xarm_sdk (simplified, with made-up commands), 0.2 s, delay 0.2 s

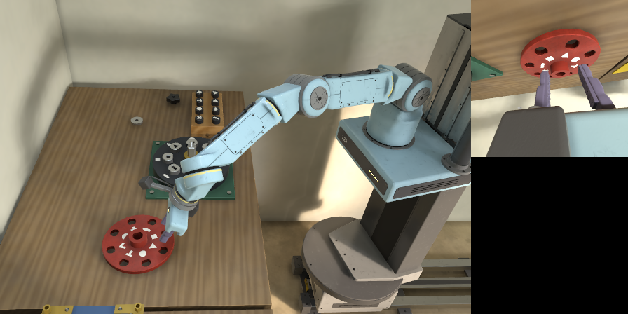R 823 191 67, 42 -11 -90, 26 96 0, 41. Camera 926 880 880, -28 -71 -65, -95 30 7
arm.set_servo_cartesian([823.1, 191.0, 67.1, 179.9, 25.9, 164.8])
arm.set_gripper_position(487)

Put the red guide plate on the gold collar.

arm.set_servo_cartesian([823.6, 190.1, 55.7, 179.8, 26.1, 164.7])
